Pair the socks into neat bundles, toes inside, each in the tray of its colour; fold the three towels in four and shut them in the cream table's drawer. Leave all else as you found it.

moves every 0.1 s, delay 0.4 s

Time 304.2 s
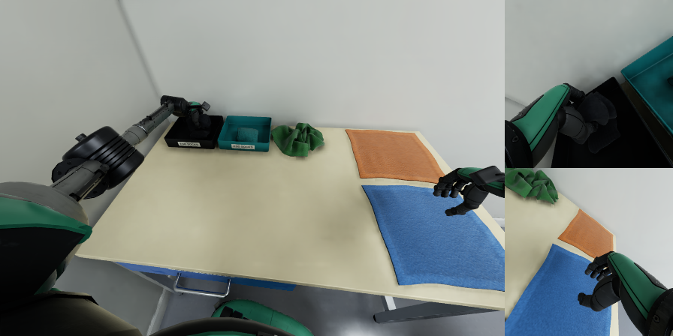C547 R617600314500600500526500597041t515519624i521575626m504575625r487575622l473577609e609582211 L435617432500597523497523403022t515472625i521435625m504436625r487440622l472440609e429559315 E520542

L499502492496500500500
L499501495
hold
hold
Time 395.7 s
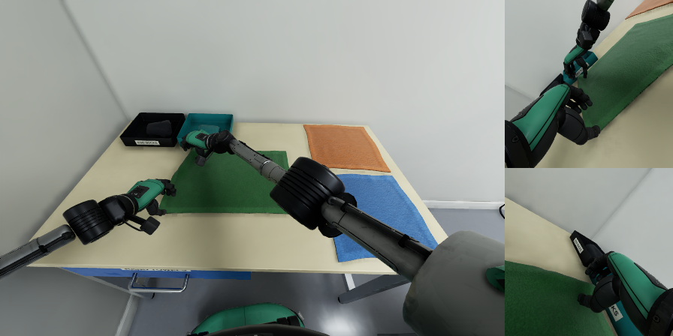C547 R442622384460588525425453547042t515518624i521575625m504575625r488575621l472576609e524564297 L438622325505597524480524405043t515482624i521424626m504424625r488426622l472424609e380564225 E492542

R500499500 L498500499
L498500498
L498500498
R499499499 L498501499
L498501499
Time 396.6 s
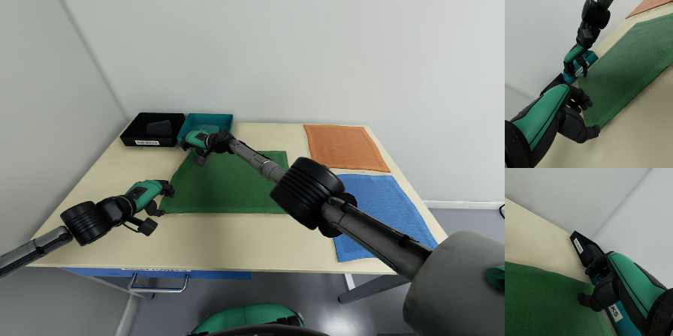C547 R442621384460588525425453547040t515519624i521575625m504575625r488575621l472577609e524564297 L436622325505597524480524405041t515481624i521426625m504425625r488425622l473423609e379563224 E492542

Re501497502 L498500499
Re501501501
Re501501501 L500500499
Re501500501 L500500500
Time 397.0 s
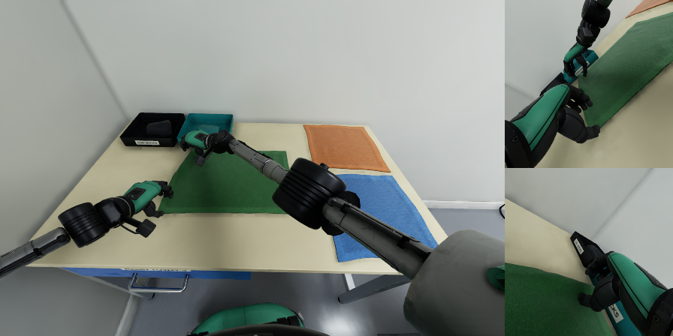C547 R442621384460588525425453547040t515519624i521575625m504575625r488575621l472577609e525565297 L436622324505597524480524405041t515481624i521426625m504425625r488425622l473423609e379562224 E492542

Re500500501
Re500500501
Re500500501
Re500500501
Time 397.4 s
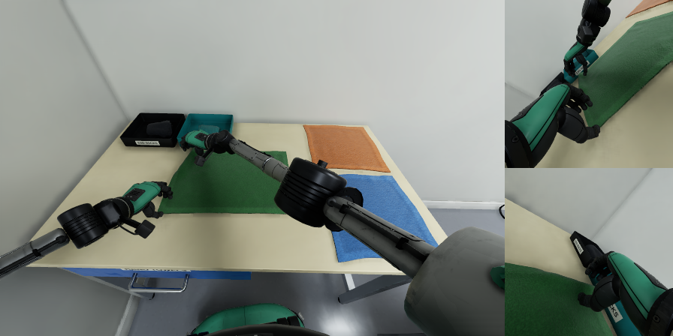C547 R442621384460588525425453547040t515519624i521575625m504575625r488575621l472577609e526564298 L435623324505597524480524405041t515481624i521426625m504425625r488425622l473423609e379562223 E492542

Re500500500
Re500500500
Re499500500
Re499500500
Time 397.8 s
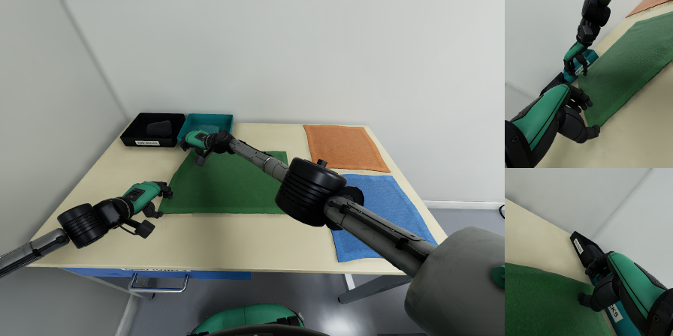C547 R442621384460588525425453547040t515519624i521575625m504575625r488575621l472577609e526564298 L435623324505597524480524405041t515481624i521426625m504425625r488425622l473423609e379562223 E492542

R500498500t500497500i500503500m500503500r500503500l500503500 L499499500t500503500i500497500m500497500r500496500l500497500
R501492500499501499500t500492500i500507500m500507500r500507500l501506500 L496495498499500500500t500507500i500493500m500493500r500492500l500492500
R502485499499502498500 L491491496498500500500i500493500l500493500
R504479497498503497500l500505500 L488486495497500501500
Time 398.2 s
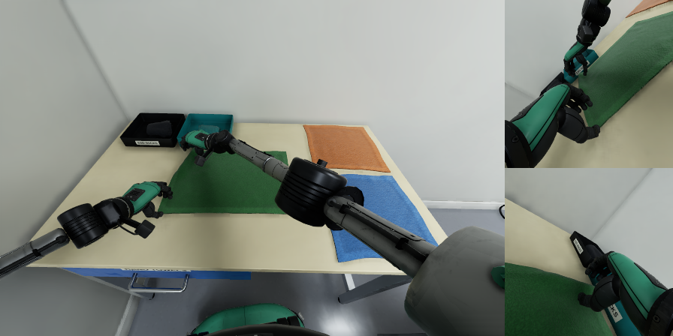C547 R442621384460588525425453547040t515519624i521575625m504575625r488575621l472577609e526564298 L435623324505597524480524405041t515481624i521426625m504425625r488425622l473423609e379562223 E492542

R506477494497504496500r500502500 L486484495496500501500
R509479494496506496500 L488484496495500501500
R513484493496508497500 L492487499496499501500
R516488493495509497500 L496489502497499501500
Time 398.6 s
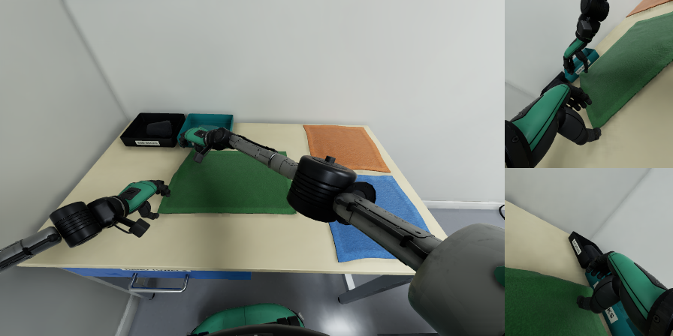C547 R442617384462589525425454548053t515513624i521581625m504581625r488581621l473582609e531564300 L433621323505597522480522405053t515487624i521419625m504419625r488418622l473416609e378559223 E492542

R521488491495510497500e529486507 L498489505497498500500
R529487490494512496500e534491505 L499488508497498500500
R537487490495514495500e539493503 L499488512497498500500
R542488489494514495500e539494501 L500489515497497501500
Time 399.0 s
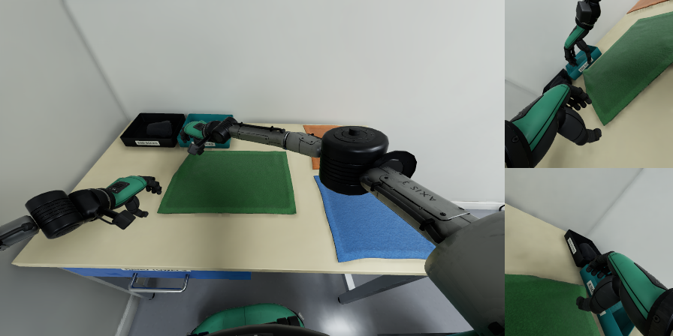C547 R447610381469592524427461556055t515512624i521581625m504582625r488582621l473584609e543554307 L429615322503599516481517403055t515488624i521418625m504418625r488418622l473416609e375552223 E492542

R544490489494514495500e539493498 L500490518497497501500
R546491488494513495500e537492497 L500491519497497501500
R546495487494513495500e535492495 L501494519497498500500
R545496487494513495500e531492494 L501496518497497500500
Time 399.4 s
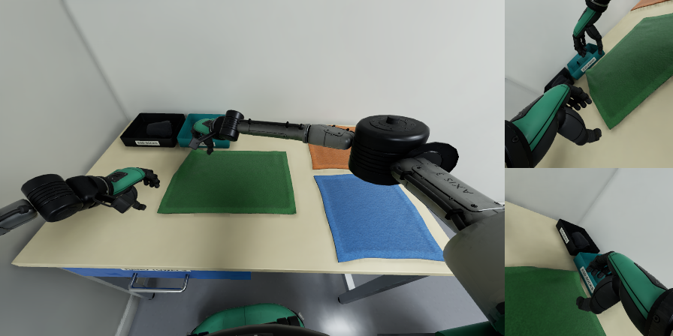C547 R459605377478595523436469570055t515511624i521581625m504582625r488582621l473584609e556550309 L428611325503599512483513402055t515488624i521418625m504418625r488418622l473416609e376553225 E492542

R543498487493514496500e528494493 L502498518498497500500
R541500487494514498500e527497492 L502499518498497500500
R540502486494515500500e528499490 L504500518498498499500
R540502486494515500500e527499489 L507499520499498499500
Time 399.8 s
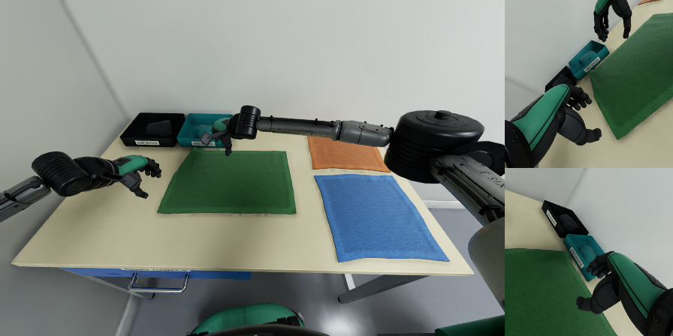C547 R478602372488598519448478583055t515511624i521581625m504582625r488582621l473584609e572548308 L428608333502600508486508401055t515488624i521418625m504418625r488418622l473416609e378560232 E492542

R540502485494515500500e526499488 L510499520499498499500
R539504484494514500500e526499487 L512499520499497499500
R539505484495514500500e525499486 L513499522499497499500
R539507483494515500500e524499485 L515499523499498499500
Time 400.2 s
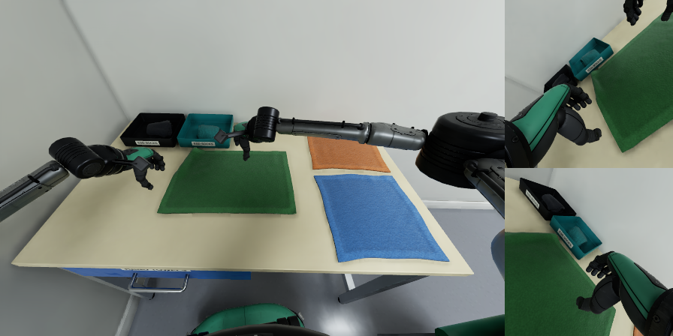C547 R494602367493599513465485593055t515511624i521581625m504582625r488582621l473584609e583546305 L429608340502600505490505401055t515488624i521418625m504418625r488418622l473416609e382565239 E492542

R537506484495514500500 L515499522499498499500
R533507486495512500500 L514500520499498499500
R527507488496510500500 L511500516499498499500
R520505491497507500500 L509499512
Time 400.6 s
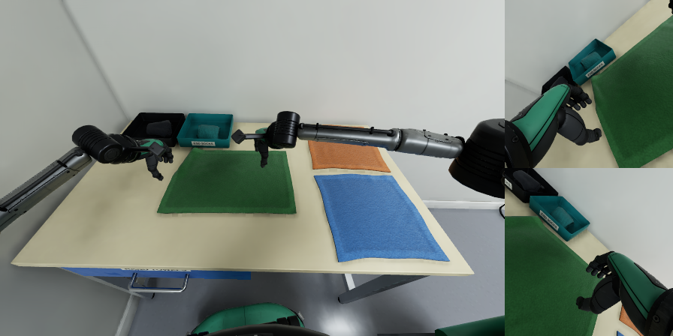C547 R510604361495600508485491598055t515511624i521581625m504582625r488582621l473584609e594546299 L434607349504600503494504400055t515488624i521418625m504418625r488418622l473416609e388570248 E492542

R511503495498504500500 L506500507
hold
R501500499
hold
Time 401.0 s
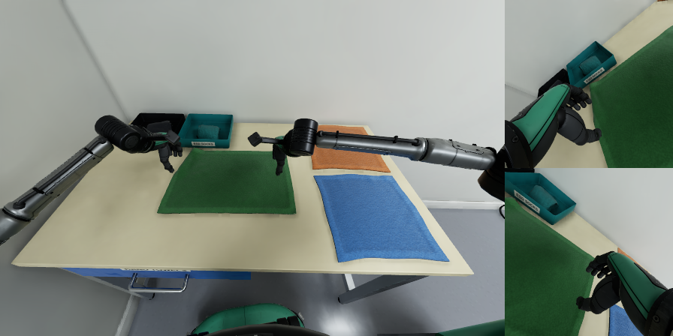C547 R523607355495600503501497600055t515511624i521581625m504582625r488582621l473584609e602546294 L439607356505600502496502400055t515488624i521418625m504418625r488418622l473416609e394572257 E492542

hold
R498502502 L502502500500499500500
R496505504 L504505501
R494509506500499499500 L507509502500499501500
R494511507500499498500 L509512503
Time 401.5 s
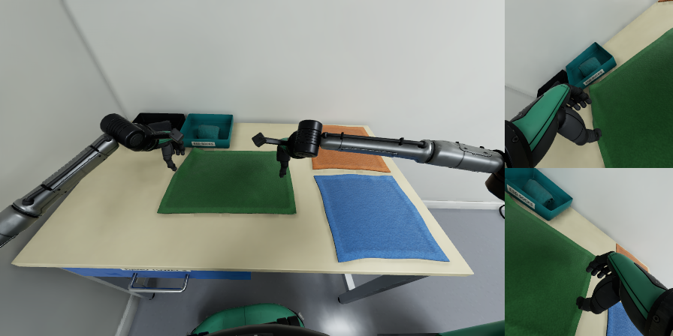C547 R525607354495600502503498600055t515511624i521581625m504582625r488582621l473584609e604546292 L440608358505600502496502400055t515488624i521418625m504418625r488418622l473416609e396573259 E492542

R493514509500499498500 L510515503500499502500
R492516509500498498500 L510518503500498502500
R493518508501498498500 L509519503500498502500
R495518506501498498500e490505506 L507520502500499502500
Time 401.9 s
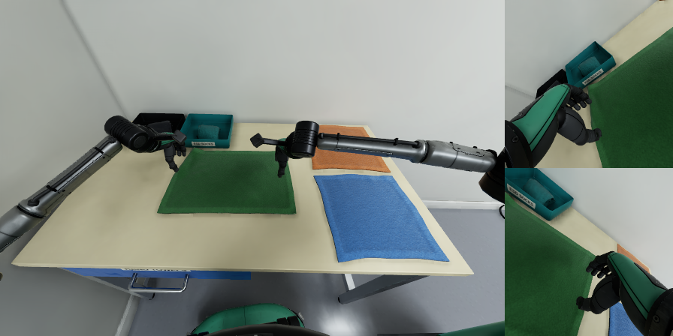C547 R524609356495600502503498600055t515511624i521581625m504582625r488582621l473584609e602547293 L441609358505600502497502400055t515488624i521418625m504418625r488418622l473416609e397574260 E492542

R497518503e492504504 L505520501500499502500
R498517502500499499500 L503520500
R499517500 L501518500500499501500
R500516500 L500517500
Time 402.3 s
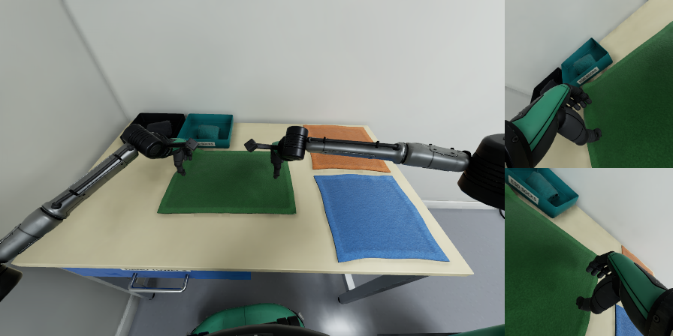C547 R521615359498600502500498600055t515512624i521581625m504582625r488582621l473584609e597550296 L445616359502600502499502400055t515488624i521418625m504418625r488418622l473416609e401576261 E492542

R500512500 L500512500
R500508499 L500509500
R500503500
R500501500
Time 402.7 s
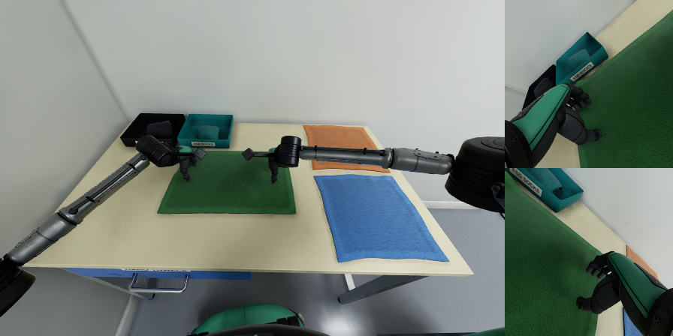C547 R520623360500600501499499600055t515512624i521581625m504582625r488582621l473584609e595552298 L446625360500600501501501400055t515488624i521418625m504418625r488418622l473416609e403579261 E492542

hold
hold
R500501499 L500501500
R500502499 L500502500
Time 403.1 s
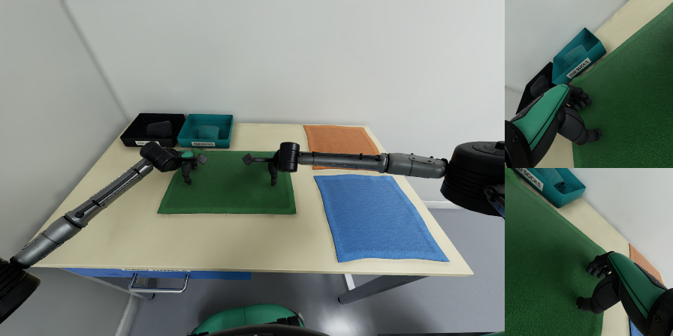C547 R520627360500600502499498600055t515511624i521581625m504582625r488582621l473584609e594554297 L446629360500600501501501400055t515488624i521418625m504418625r488418622l473416609e404580261 E492542

R500502500
R500502500 L500502500
hold
hold
hold
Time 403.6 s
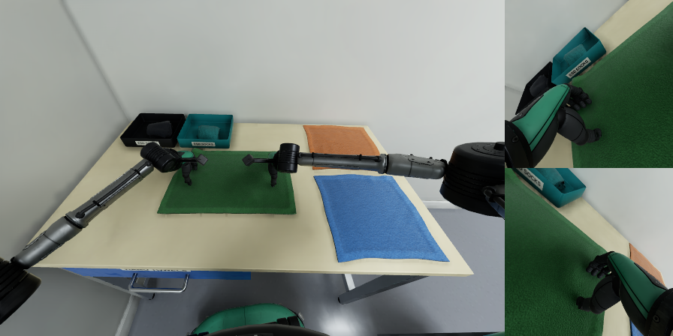C547 R520627360500600502499498600055t515511624i521581625m504582625r488582621l473584609e594554297 L446629360500600501501501400055t515488624i521418625m504418625r488418622l473416609e405580261 E492542

R500501500 L500501500
L500502500
R500501500
hold
hold
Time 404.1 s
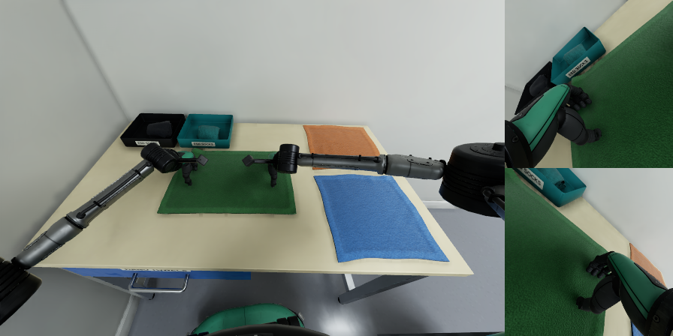C547 R520628360500600502499498600055t515512624i521581625m504582625r488582621l473584609e594554297 L446630360500600501501501400055t515488624i521418625m504418625r488418622l473416609e405580261 E492542

hold
R500502500
Rt500500501
R500502500 Lt499500500
Rm499500500
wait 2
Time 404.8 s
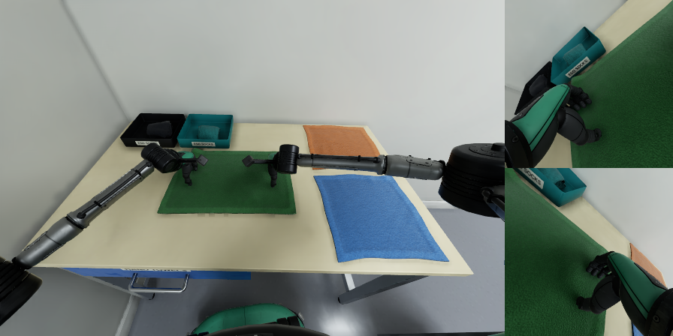C547 R520628361500600502499498600055t515512624i521581625m504582625r488582621l473584609e594554298 L446630360500600501501501400055t515488624i521418625m504418625r488418622l473416609e405580261 E492542

Rt500504500i500495500m500495500r500495500l500495500 Lt500495500i500505500m500505500r500505500l500506500
hold
Ri500495500r500495500l500495500 Li500505500m500505500r500505500
Rt500504499i500495500m500495500r500495500l500495500 Lt500495500i500505500m500505500r500505500l500505500
Rt500504499i500495500m500495500r500495500l500495500 Li500505500m500505500r500505500l500505500
Rt500505500i500495500m500495500r500495500l500495500 Lt500496500i500505500m500505500r500505500l500505500
Rt500505500i500495500m500495500r500495500l500495500 Lt500495500i500505500m500505500r500505500l500505500
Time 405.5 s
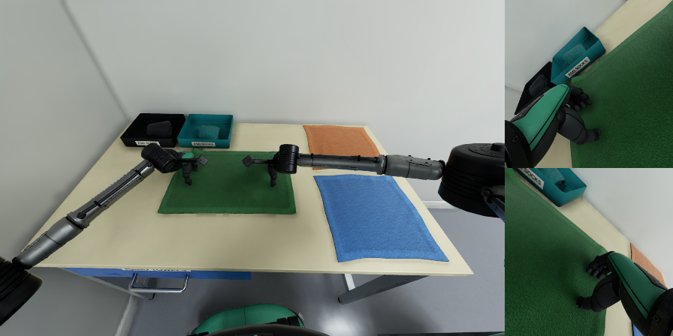C547 R520628361500600502499498600051t515513625i521578625m504578625r488579621l473581609e593555298 L446630360500600501501501400049t515486624i521422625m504422625r488421622l473420609e405581261 E492542

Rt500505500i500495500m500495500r500496500l500495500 Li500505500m500505500r500505500l500505500
Rt500505500i500495500m500495500r500496500l500495500 Lt501495500i500505500m500505500r500505500l500505500
R501502500t500505500i500495500m500495500r500496500l500495500 Lt501495500i500505500m500505500r500505500l500505500
Rt500505500i500495500m500495500r500496500l500495500 Lt500495500i500505500m500505500r500505500l500505500
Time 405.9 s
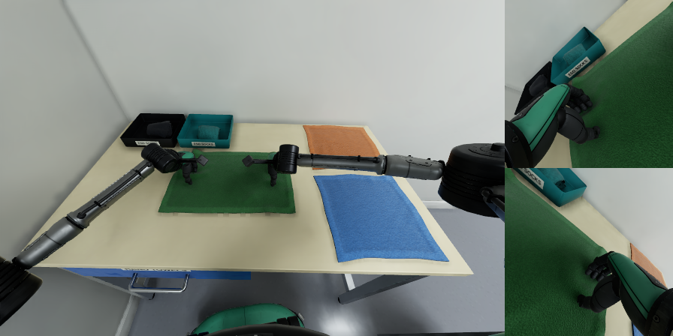C547 R520628361500600502499498600042t515516624i521573625m504573625r488573621l473575609e593555298 L446630360500600501501501400041t515483624i521427625m504427625r488427622l473426609e405580261 E492542

Rt500506500i500495500m500495500r500496500l500495500 Lt500494500i500505500m500505500r500506500l500505500
Rt500506500i500495500m500495500r500496500l500495500 Lt500494500i500505500m500505500r500506500l500505500
Rt500506500i500494500m500495500r500496500l500495500 Lt500494500i500506500m500505500r500506500l500505500
Rt500506500i500494500m500495500r500496500l500495500 Lt500494500i500506500m500505500r500506500l500505500
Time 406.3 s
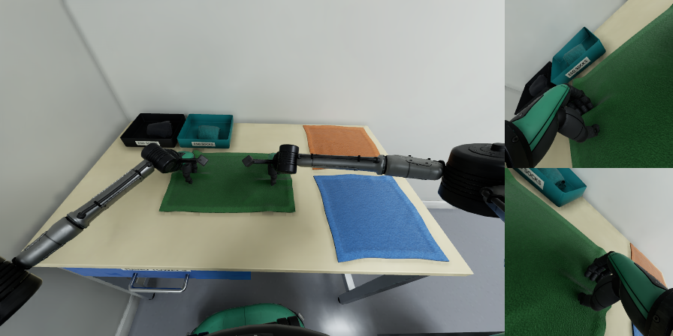C547 R520628361500600502499498600032t515520625i521567625m504567625r488568621l473569609e593555298 L446630360500600501501501400031t515479625i521432625m504433625r488433622l473432609e405580261 E492542

Rt500507500i500494500m500495500r500496500l500495500 Lt500494500i500506500m500505500r500506500l500505500
Rt500507500i500494500m500495500r500496500l500495500 Lt500493500i500506500m500505500r500506500l500505500
Rt500508499i500493499m500495500r500496500l500495500 Lt500493500i500507500m500505500r500506500l500505500
Rt500508499i500493499m500495500r500496500l500495500 Lt500493499i500507499m500506499r500506500l500505500
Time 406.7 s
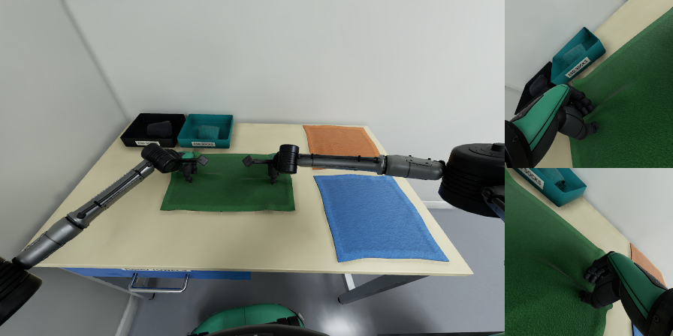C547 R520628361500600502499498600021t515525625i521562626m504562625r488563621l473563609e594555298 L446630360500600502501502400020t515473625i521438626m504439625r488440622l472438609e405581261 E492542

Rt500509499i500493499m500495500r500496500l500495500 Lt500492499i500509498m500506499r500506499l500505500
Rt500504499i500494499m500495500r500495500l500495500 Lt500496499i500508498m500506499l500505500
Ri500498499m500495500r500495500l500495500 Li500504499m500506499
Rm500494499r500495500 Lt500495499i499504499m500505499
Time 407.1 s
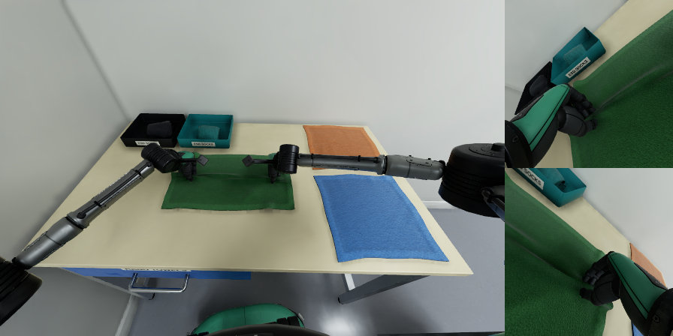C547 R520628361500600502499498600011t515530625i521556626m504556625r488558621l473557609e594555298 L446630360500600502501502400009t515468625i521444627m504444626r488447622l472444609e405581261 E492542

Rt502522493i499490496m501496497r500494500 Lt502478493i498511496m501505497
Rt504537485i498482492m501494495 Lt504463484i498519491m501509494
Rt506546476i498477489m501491494 Lt507454475i497526487m501513492
hold
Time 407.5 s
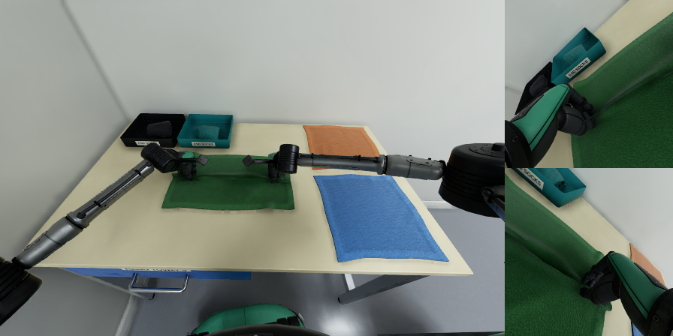C547 R520628361500600502499498600007t515530626i521552626m504551626r488553622l473551609e594554298 L446629360500600502501502400005t515468626i522448626m504448626r487452621l472450609e405580261 E492542

hold
Rt506543476i497477488
Ri497476488m503490495
Rt506544476
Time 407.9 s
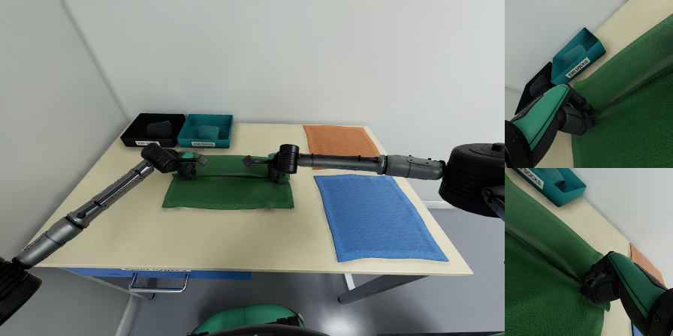C547 R520628361500600502499498600001t516534625i522550625m503550624r488547622l473549609e594555298 L446629360500600502501502400002t514465625i520448626m504447626r487452621l472451609e405581261 E492542

hold
Ri497476487m503490495
Rt506545476
hold
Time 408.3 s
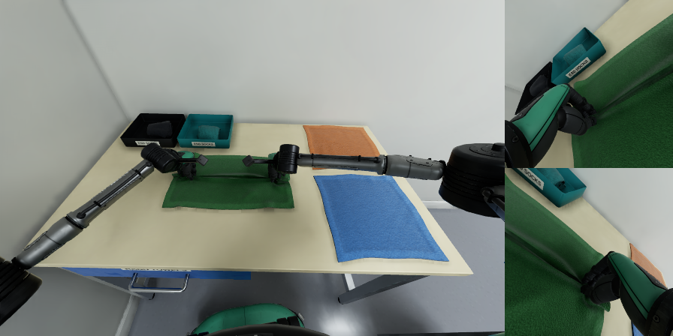C547 R520628361499600502499498600000t515534625i521549625m502549624r488547622l473549609e594555298 L446629360500600502501502400002t515464625i522448626m505447626r487452621l472451609e405580261 E492542

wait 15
R501501500 L500500500
R501497500 L500496500
R500492501 L500490500
R500486501 L500485500
R500481500 L500481499
R500478499 L500479499
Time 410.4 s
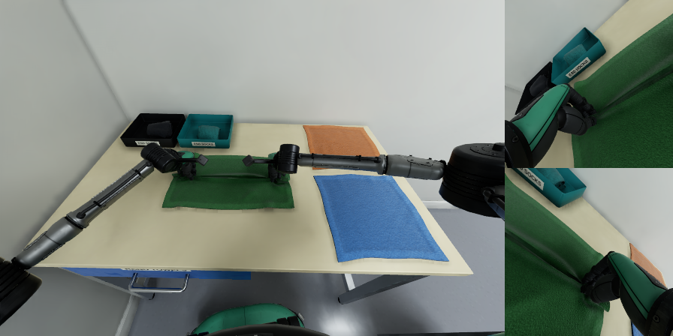C547 R520628360500600502499498600000t515535625i521550626m502549625r488547622l473549609e594554298 L446629360500600502501502400001t515464625i522448626m505447626r487452621l472451609e405580261 E492542

R500477500e504488501 L499477500
R500478500 L500477500501500500500
R500479500501500500500 L499478500
R500478500 L500478500501500500500
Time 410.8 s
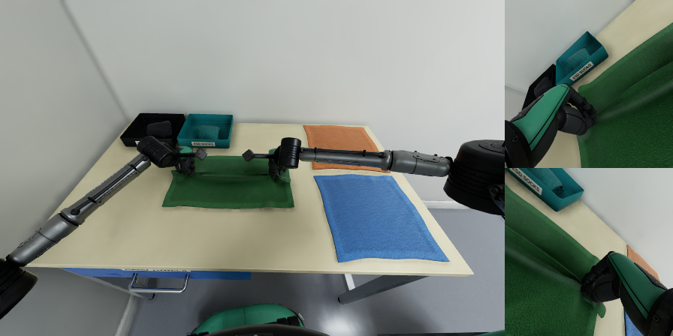C547 R520622360500600502499498600000t515535625i521550626m502549625r488547621l473549609e595553297 L446623360500600502501502400001t515464625i522448626m505447626r487452621l472451609e404579261 E492542

R501477500502500500500 L500477500501500500500e495491503
R501478500 L500477500502500500500
R500478501502500499500 L499478501502500500500
R500478502 L499478501502500500500
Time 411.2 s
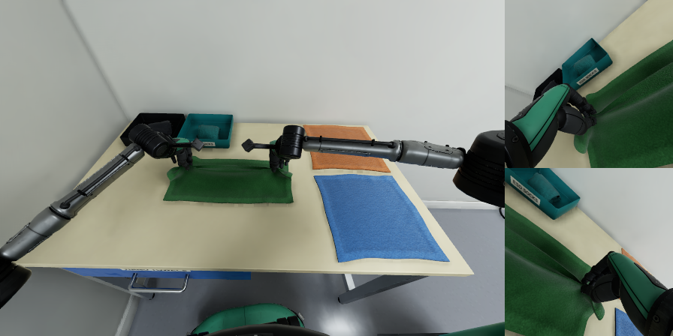C547 R520613360500600503499497600000t515535625i521550626m502549625r488547621l473549609e596549297 L446614360500600503501503400001t515464625i522448626m505447626r487452621l472451609e402577262 E492542

R500478501501500500500 L499478501
R501478501501500500500 L500478501501500500500
R500477502502500500500 L500477502502500500500
R501478502502500500500e502489500 L500477502502500500500
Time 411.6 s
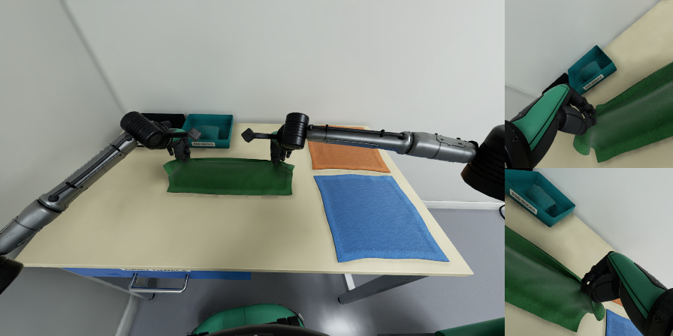C547 R520604361500600505499495600000t515535625i521550626m502549625r488547622l473549609e598546297 L446605360500600505501505400001t515464625i522448626m505447626r487452621l472451609e401574263 E492542

R501478502502500500500 L499478502502500500500
R501478502 L499478502
R501480502501500500500 L499480501501500500500
R501482502 L500483501501500500500
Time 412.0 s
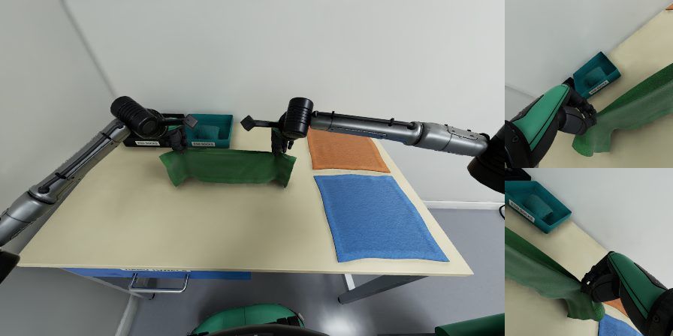C547 R520596361500600507499493600000t515535625i521550626m502549625r488547622l473549609e598543297 L446597361500600507501507400001t515464625i522448626m505447626r487452621l472451609e400572265 E492542

R501486501501500500500 L500487501
R500490501501500500500 L499490501501500500500
hold
hold
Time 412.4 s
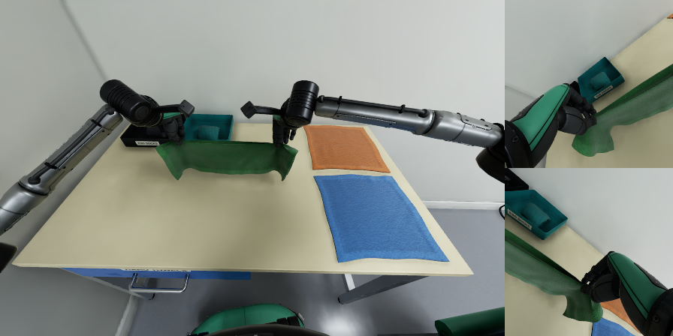C547 R521587362500600509499491600000t515536625i521550626m502549625r488547621l473549609e599539297 L446588362500600509501509400001t515464625i522448626m505447626r487452621l472451609e400569267 E492542

L500500500
hold
L500499500
hold
